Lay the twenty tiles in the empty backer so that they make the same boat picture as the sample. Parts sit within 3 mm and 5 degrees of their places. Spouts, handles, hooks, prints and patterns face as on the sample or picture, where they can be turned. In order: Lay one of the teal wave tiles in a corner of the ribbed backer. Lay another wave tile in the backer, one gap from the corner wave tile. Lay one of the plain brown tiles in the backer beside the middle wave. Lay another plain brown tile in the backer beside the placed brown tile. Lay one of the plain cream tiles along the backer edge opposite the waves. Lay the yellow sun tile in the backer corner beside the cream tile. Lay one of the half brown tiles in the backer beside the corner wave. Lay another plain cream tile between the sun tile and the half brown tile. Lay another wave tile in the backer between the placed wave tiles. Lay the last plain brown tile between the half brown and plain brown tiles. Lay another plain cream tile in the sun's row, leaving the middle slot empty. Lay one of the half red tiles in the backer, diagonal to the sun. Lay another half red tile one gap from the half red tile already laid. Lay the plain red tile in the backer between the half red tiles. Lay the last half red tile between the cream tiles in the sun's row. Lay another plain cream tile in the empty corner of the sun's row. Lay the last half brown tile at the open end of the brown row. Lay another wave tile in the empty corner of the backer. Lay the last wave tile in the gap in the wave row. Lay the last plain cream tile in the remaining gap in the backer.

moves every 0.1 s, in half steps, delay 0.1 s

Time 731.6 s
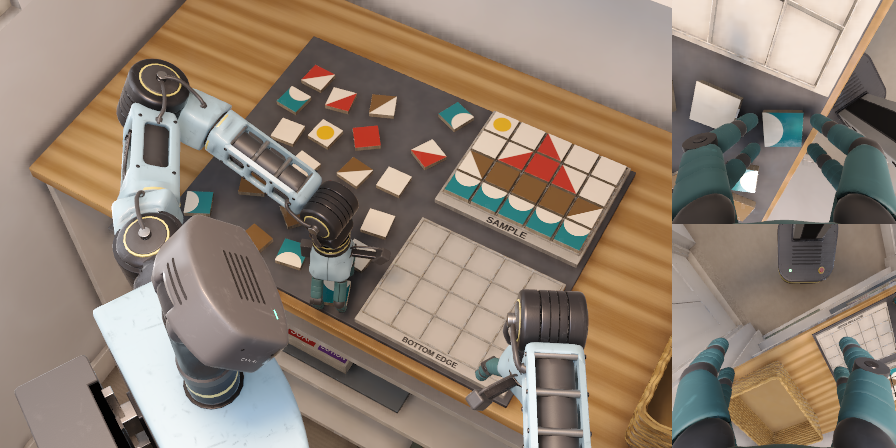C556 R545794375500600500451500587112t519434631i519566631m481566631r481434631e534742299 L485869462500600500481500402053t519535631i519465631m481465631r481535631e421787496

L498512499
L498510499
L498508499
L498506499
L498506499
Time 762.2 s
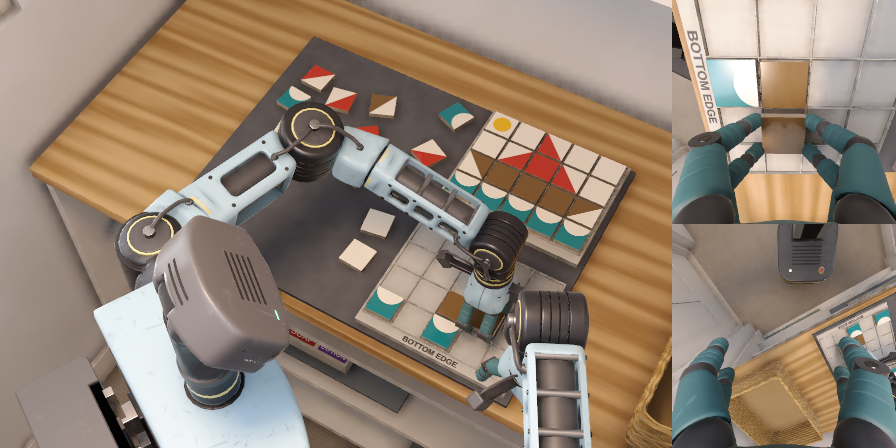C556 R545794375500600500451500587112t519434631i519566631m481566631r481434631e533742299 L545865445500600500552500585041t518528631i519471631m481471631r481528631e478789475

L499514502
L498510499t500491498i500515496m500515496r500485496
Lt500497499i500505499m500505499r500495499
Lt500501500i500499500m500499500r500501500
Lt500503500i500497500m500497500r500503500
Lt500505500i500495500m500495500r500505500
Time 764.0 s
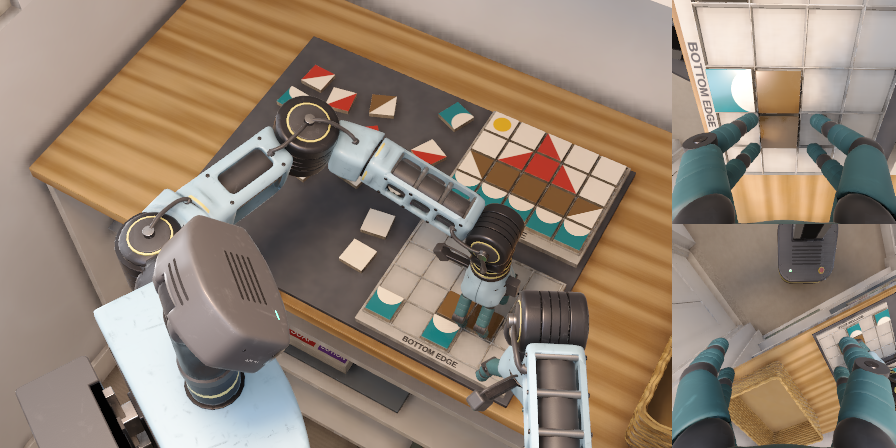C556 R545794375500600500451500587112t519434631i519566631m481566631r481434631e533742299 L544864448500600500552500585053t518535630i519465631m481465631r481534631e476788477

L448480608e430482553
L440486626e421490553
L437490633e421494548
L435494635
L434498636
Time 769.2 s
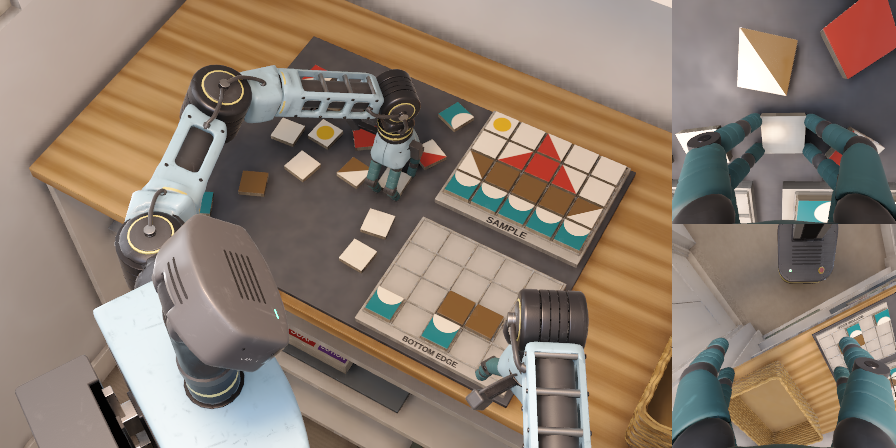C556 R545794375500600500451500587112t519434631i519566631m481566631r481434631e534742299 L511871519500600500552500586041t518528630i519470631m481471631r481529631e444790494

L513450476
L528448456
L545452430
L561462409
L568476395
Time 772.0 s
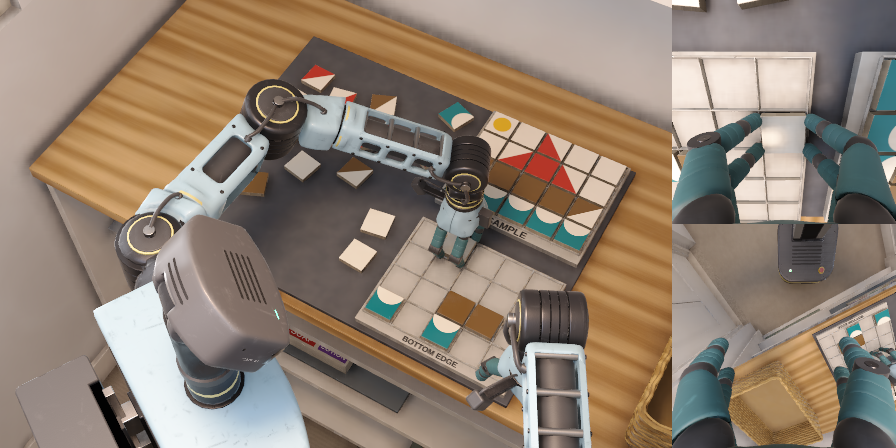C556 R545794375500600500451500587112t519434631i519566631m481566631r481434631e533742299 L537868481500600500553500585042t518528630i519470631m481471631r481529631e464789486

Lt500503500i500497500m500497500r500503500
Lt500505500i500495500m500495500r500505500
hold
Li500498500m500498500
Lt500502500m500499500
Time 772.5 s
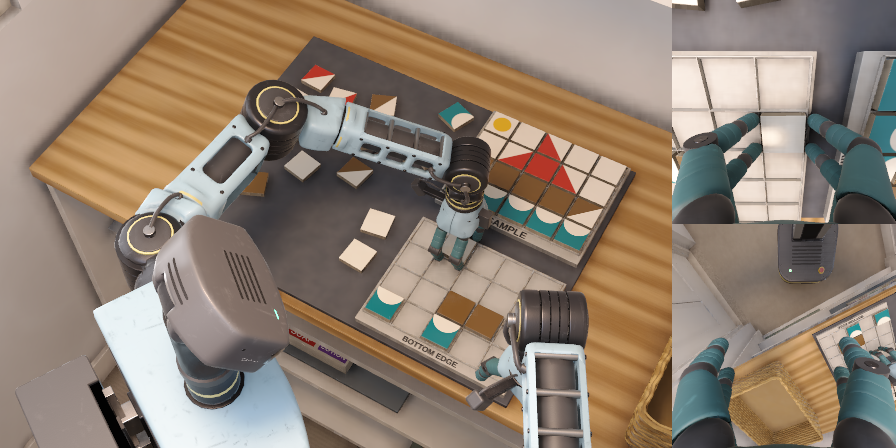C556 R545794375500600500451500587112t519434631i519566631m481566631r481434631e533742299 L537868481500600500553500585051t518533630i519466631m481466631r481533631e465790486

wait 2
L498498499
L498492499
L496484502
L488472511
L475464526500502500500
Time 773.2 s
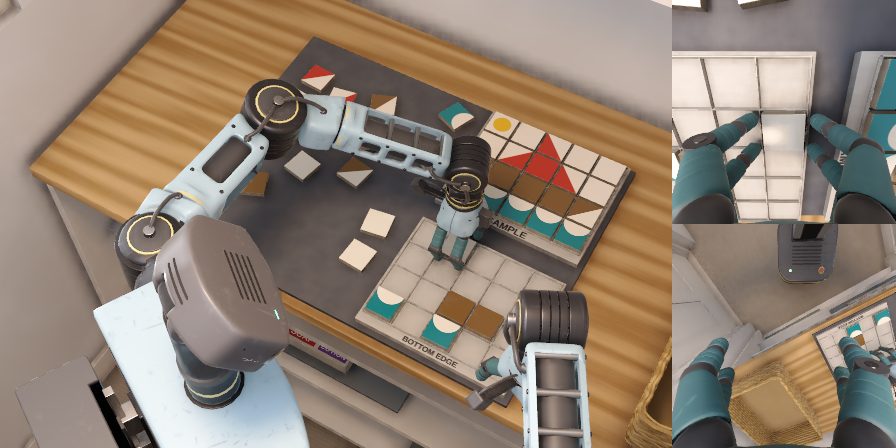C556 R545794375500600500451500587112t519434631i519566631m481566631r481434631e533742299 L537867481500600500553500585053t518535630i519465631m481466631r481534631e464789486

L454464553500504500500
L433472577500504500500
L414480598500504500500
L403486611500504500500
L397490617500504500500
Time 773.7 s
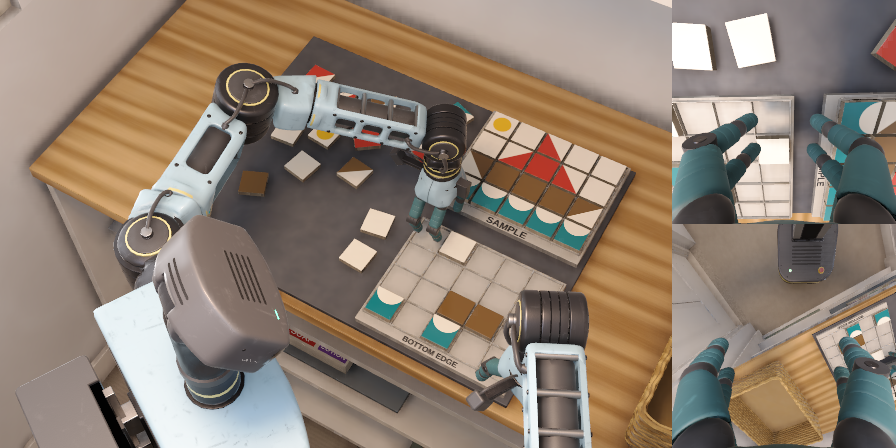C556 R545794375500600500451500587112t519434631i519566631m481566631r481434631e533742299 L529861491500600500555500584053t518535630i519465631m481466631r481534631e453786492

L395494620500504500500
L395498620502504501500e423496512
L395502620502504501500e431498509
L395504620502504501500e442502505
L396508619502504501500e453504502
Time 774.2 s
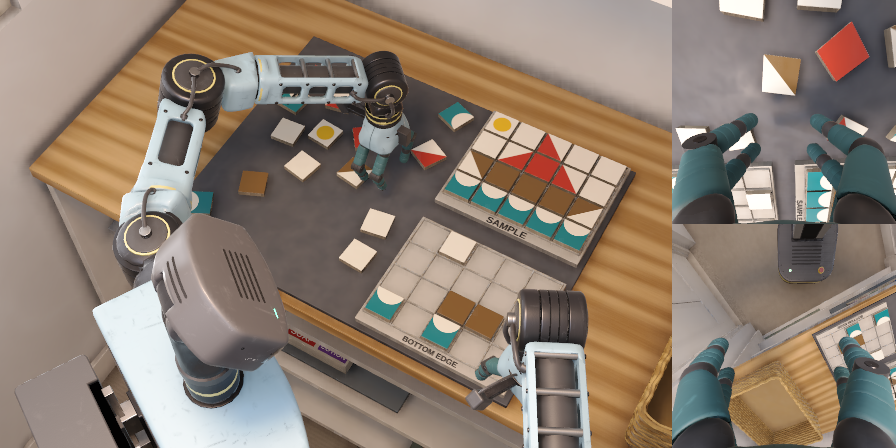C556 R545794375500600500451500587112t519434631i519566631m481566631r481434631e534742299 L504859520501600500558500582053t518535630i519465631m481466631r481534631e434785496

L403510611502504501500
L412514598502504501500
L429518579502504501500
L447522557502504501500
L470526535
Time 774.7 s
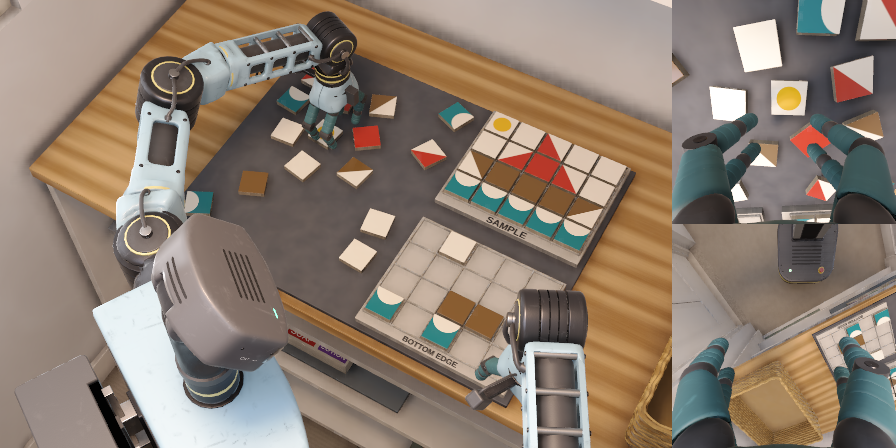C556 R545794375500600500451500587112t519434631i519566631m481566631r481434631e534742299 L484861543500600499560501580053t518535630i519465631m481466631r481534631e427787496

L486528517
L496524505
L498516499
L500510497
hold
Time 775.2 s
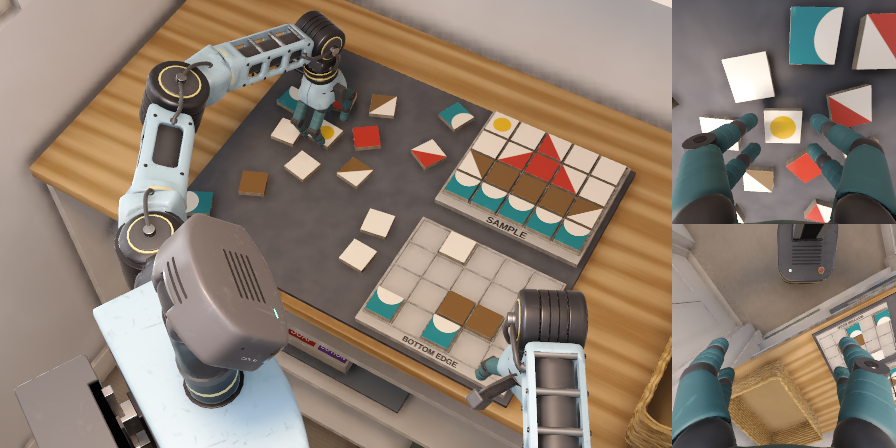C556 R545794375500600500451500587112t519434631i519566631m481566631r481434631e534742299 L480866547500600500561501579053t518535630i519465631m481466631r481534631e429789496

hold
hold
L500512497
L500522497
L500526497
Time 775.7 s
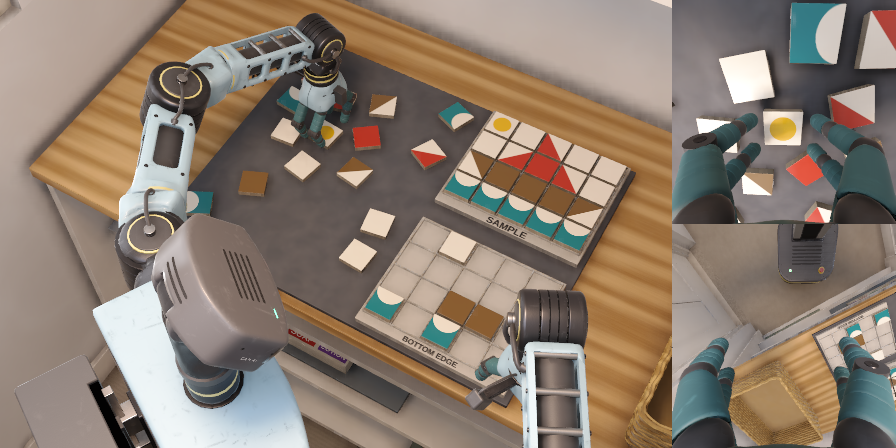C556 R545794375500600500451500587112t519434631i519566631m481566631r481434631e534742299 L481868547500600500561500579053t518535630i519465631m481466631r481534631e429790496

L500524497
L500516497
L500510497t500495500i500505500m500505500r500495500
hold
Li500505500
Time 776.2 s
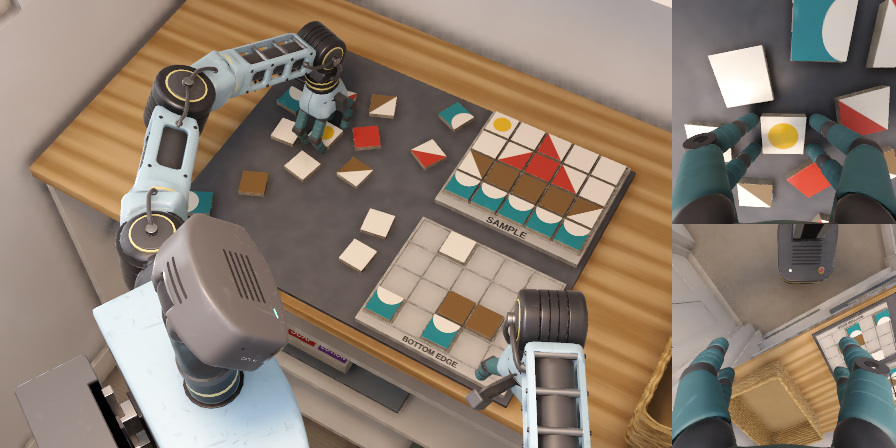C556 R545794375500600500451500587112t519434631i519566631m481566631r481434631e534742299 L481872547500600500561500579049t518532630i519467631m481467631r481533631e430791496

Lt500496500i500505500m500505500r500495500
Lt500501500i500500501m500505500
Li500499500r500495500
Lt500497500i500505499r500496500
Lt500491499i500513498m500512498r500488498
Lt500486497i500520495m500520495r500481495
Li500521494m500521494r500479494
hold
Lr500481495
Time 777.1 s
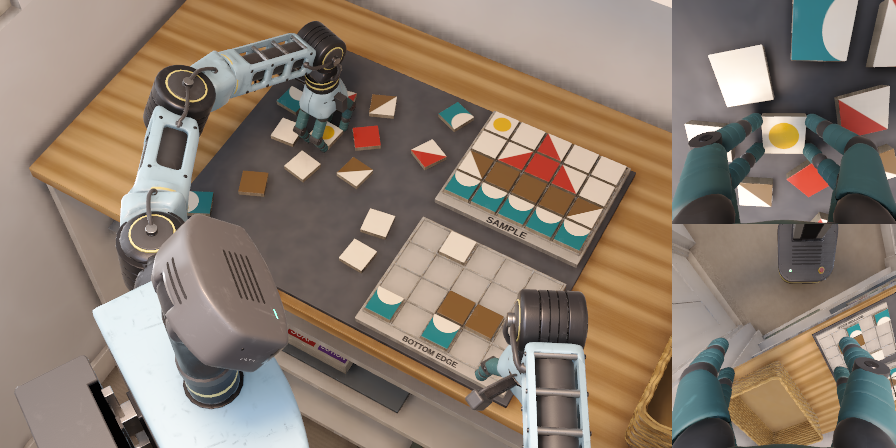C556 R545794375500600500451500587112t519434631i519566631m481566631r481434631e534742299 L481871547500600500561500579042t518529630i519471631m481471631r481529631e430791496

L498500499
L498494499
L498484499
L504468493
L509454484
L527446463501498498500
L544448438500496500500
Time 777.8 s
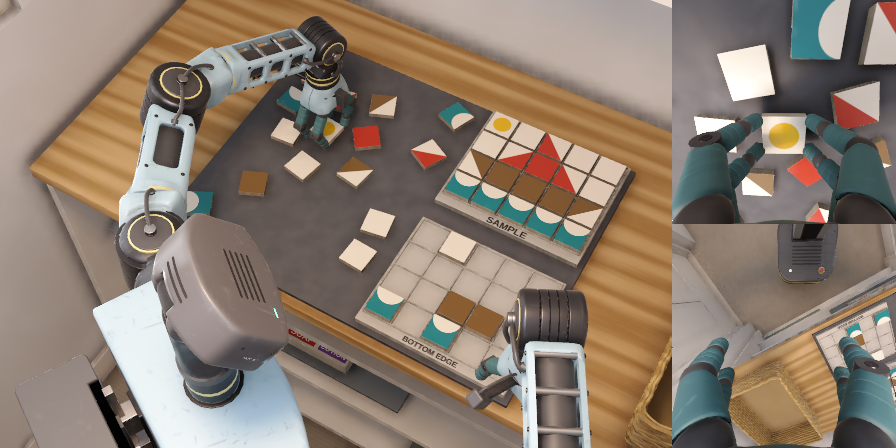C556 R545794375500600500451500587112t519434631i519566631m481566631r481434631e534742299 L481868546500600500561500579041t518529630i519471631m481471631r481529631e428790496

L564456415500494500500
Re498500499 L575464399e510480501
L583474389498496499500e524480500
L586482384498496499500
L587490382498494499500
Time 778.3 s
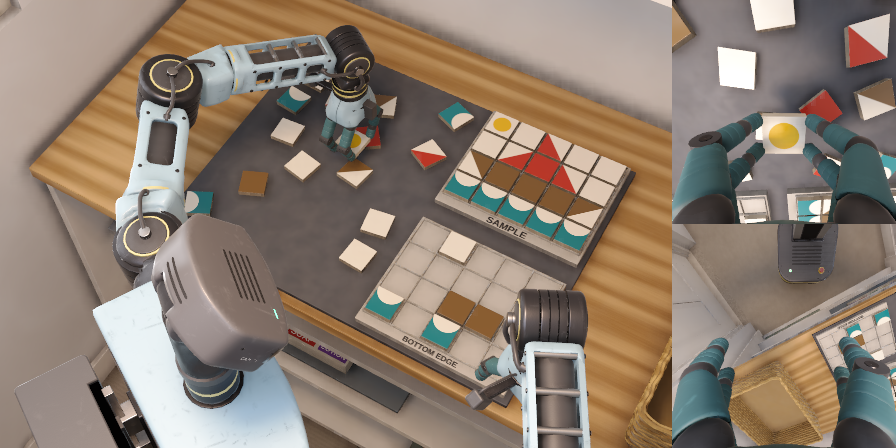C556 R545794375500600500451500587112t519434631i519566631m481566631r481434631e533742299 L493858531500600501559499581041t518529630i519471631m481471631r481529631e428785496

L586496381
L587502382497494500500
L584506385
L578512393498494499500
L569516403
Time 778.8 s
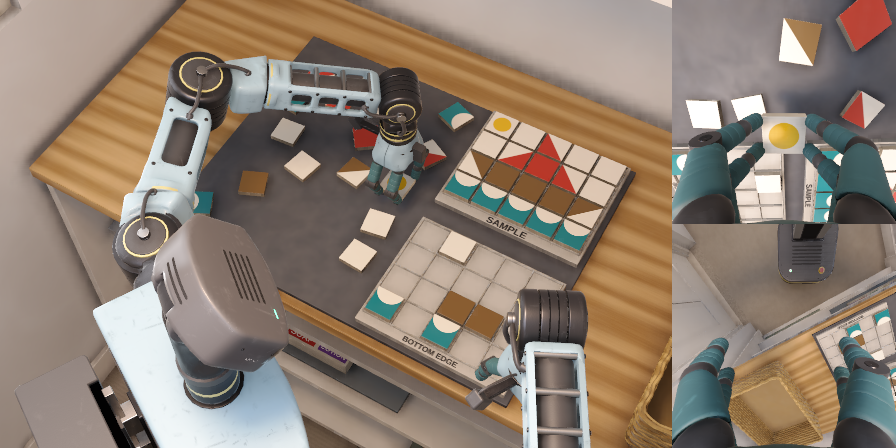C556 R545794375500600500451500587112t519434631i519566631m481566631r481434631e533742299 L514857504500600500555500583041t518529630i519471631m481471631r481529631e440784495

L554520423500496500500
L540524442500496500500
L523528467
L510528485
L501522496
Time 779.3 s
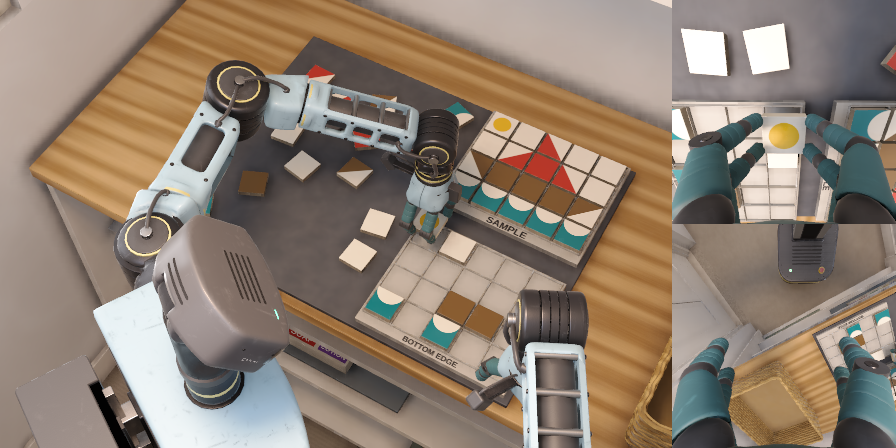C556 R545794375500600500451500587112t519434631i519566631m481566631r481434631e533742299 L525861489499600500553500585041t518529630i519471631m481471631r481529631e452786492

L498514499
hold
L498504499
hold
hold
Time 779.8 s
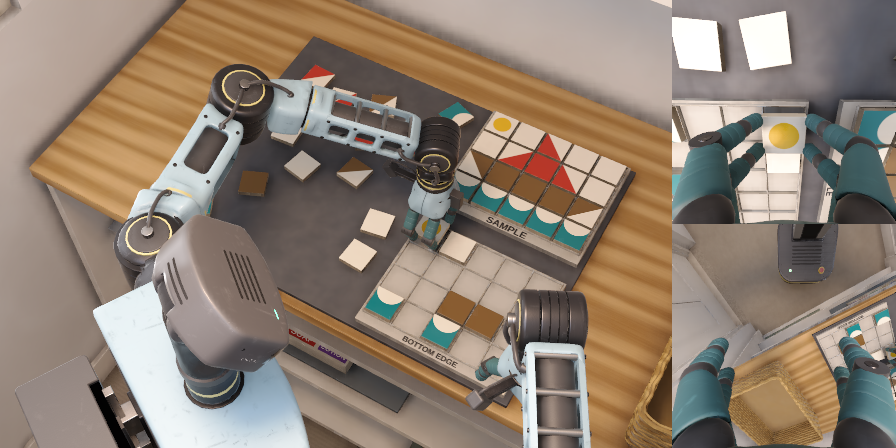C556 R545794375500600500451500587112t519434631i519566631m481566631r481434631e533742299 L526864488500600500552500585041t518529630i519471631m481471631r481529631e453787492

hold
L497510500
L498518499e504498498
L498520499
L498518499
L498512499
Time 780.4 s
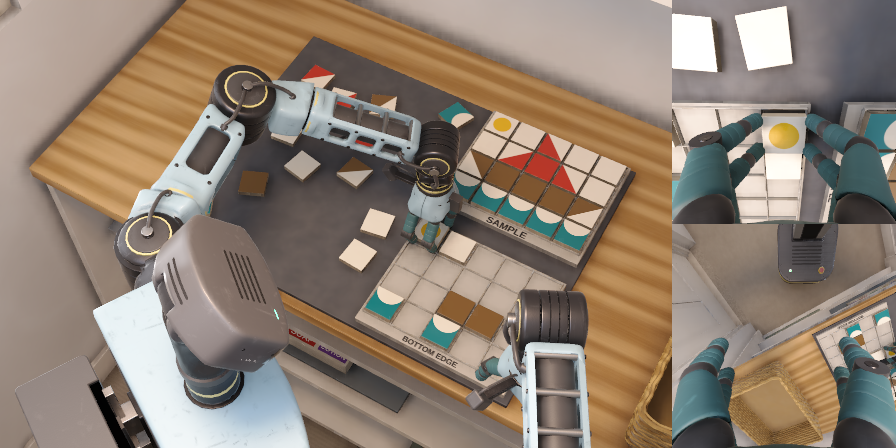C556 R545794375500600500451500587112t519434631i519566631m481566631r481434631e533742299 L526867488500600500552500585041t518529630i519471631m481471631r481529631e453787491

L498510499t500491498i500515496m500515496r500485496
Lt500497499i500505499m500505499r500495499
Lt500501500i500499500m500499500r500501500
Lt500503500i500497500m500497500r500503500
Lt500504500i500496500m500496500r500504500
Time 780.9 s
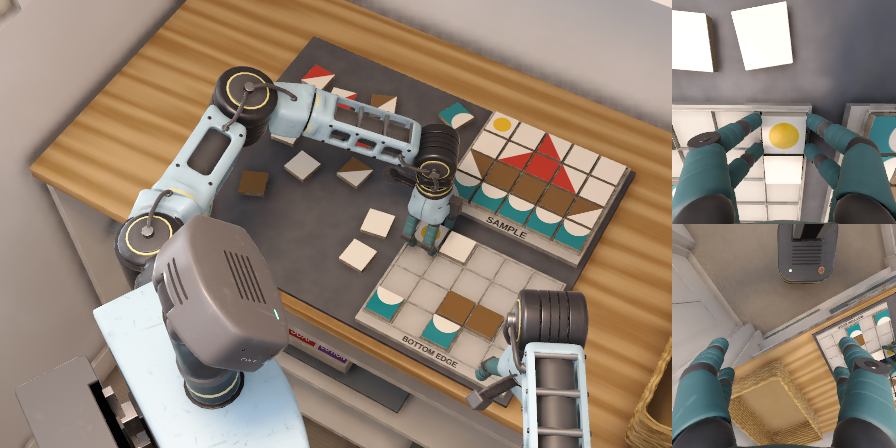C556 R545794375500600500451500587112t519434631i519566631m481566631r481434631e533742299 L526868488500600500552500585044t518530630i519470631m481470631r481530631e454788491

hold
Li500497500m500497500
Lt500502500r500502500
hold
Lm500499500
L498498499
L498494499
L497486500
